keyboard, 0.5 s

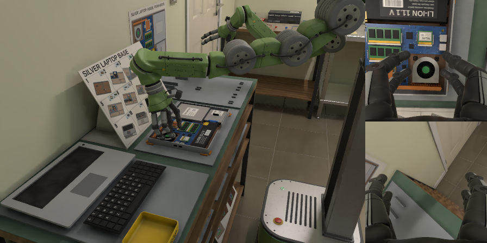R 175 433 1691, -45 70 55, 89 35 29, 126, tips 18 -77 146, 18 76 146, -18 77 145, -18 -76 145. L -46 546 947, 32 94 -12, -34 0 -94, 55, tips 18 36 146, 18 -36 147, -18 -36 146, -18 36 146. Base. Camera 1392, 0 47 88, 100 1 0

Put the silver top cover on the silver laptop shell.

L> r17
